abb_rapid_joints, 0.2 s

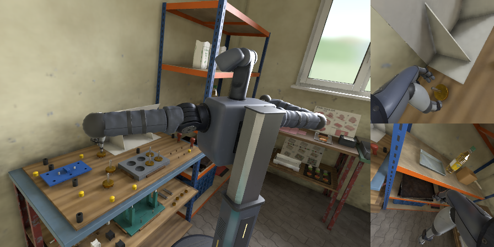R joints 101 107 -93 129 -100 63 -158, 391 -431 229, 0 0 -100, 100 5 0, 96, tips 15 -12 123, 21 106 124, 4 106 125, -13 107 122, -28 104 102. L joints 41 85 -59 91 79 -36 11, 508 527 76, 0 0 -100, -100 -1 0, 59, tips 15 -10 125, 24 -84 125, 7 -84 125, -10 -40 66, -22 -39 59. Torso joints 714. Base. Camera -585 569 632, 84 -44 -33, -42 -90 12
T_ROB_R: MoveAbsJ [101.1,107.0,-92.6,128.7,-100.4,63.2,-158.5], vmax, fine, tool0;
T_ROB_R: g_MoveTo 96.0;
T_ROB_R: Set_thumb [15.0,-12.0,123.1];
T_ROB_R: Set_index [21.1,105.6,124.2];
T_ROB_R: Set_middle [4.0,106.3,125.3];
T_ROB_R: Set_ring [-12.5,106.7,121.6];
T_ROB_R: Set_little [-28.1,104.4,102.2];
T_ROB_L: MoveAbsJ [40.8,84.8,-58.6,91.2,78.9,-36.0,10.6], vmax, fine, tool0;
T_ROB_L: g_MoveTo 58.7;
T_ROB_L: Set_thumb [14.9,-10.1,124.6];
T_ROB_L: Set_index [23.9,-83.9,125.3];
T_ROB_L: Set_middle [6.6,-83.8,125.3];
T_ROB_L: Set_ring [-9.9,-40.0,66.2];
T_ROB_L: Set_little [-21.7,-39.2,59.0];
Set_torso [714.2];
Set_base [0.0,0.0,0.0];

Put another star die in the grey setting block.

T_ROB_L: MoveAbsJ [39.0,83.0,-59.5,89.4,77.4,-33.1,11.1], vmax, fine, tool0;
T_ROB_L: g_MoveTo 59.1;
T_ROB_L: Set_thumb [14.9,-9.8,124.6];
T_ROB_L: Set_index [23.9,-84.0,125.3];
T_ROB_L: Set_middle [6.5,-84.0,125.4];
T_ROB_L: Set_ring [-10.0,-40.0,66.2];
T_ROB_L: Set_little [-21.4,-39.2,59.1];
